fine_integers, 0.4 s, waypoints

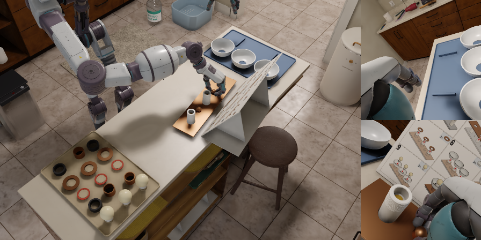R 710 287 42, -1 1 -100, 88 47 -1, 15, tips 21 41 152, 33 76 154, 9 76 154. L 382 612 195, 1 0 -100, -70 -71 0, 119, tips 22 14 152, 34 -130 153, 9 -130 155. Camera 1557 -551 1267, -50 38 -78, 60 80 0
70971,28698,4181,-16146,-26764,22,1537,2066,4051,15243,3334,7613,15391,913,7643,15359,38162,61178,19451,29046,-11947,94,11900,2187,1351,15159,3390,-13011,15345,871,-12978,15479

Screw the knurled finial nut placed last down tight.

71093,28978,4187,-25081,-18832,25,1397,2065,4050,15210,3328,7625,15342,919,7656,15315,38236,61271,19400,29027,-12055,21,11900,2181,1359,15155,3372,-13048,15414,867,-12994,15477
